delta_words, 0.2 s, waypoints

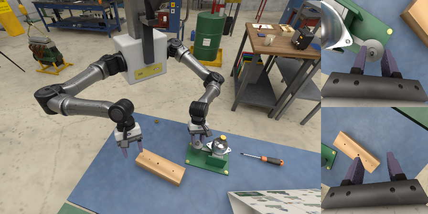R -123 535 315, 15 91 -39, -93 0 -36, 51. L 177 666 447, 2 92 -39, -100 0 -5, 34. Base. Camera 787, -2 69 73, 100 2 0

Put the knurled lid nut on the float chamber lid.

R right 1 L left 60 up 1 away 65 tipaway 6 ccw 8 tipleft 3 open 10 B500500501
